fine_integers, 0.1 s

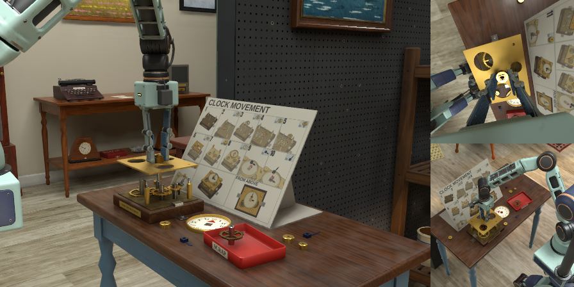R 484 186 146, 1 1 -100, 100 8 1, 29. Base. Camera -32 -847 395, 55 81 -19, 83 -56 1
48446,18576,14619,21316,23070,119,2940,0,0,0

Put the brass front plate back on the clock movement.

48446,18576,14319,21309,23067,131,41,-7,-5,0
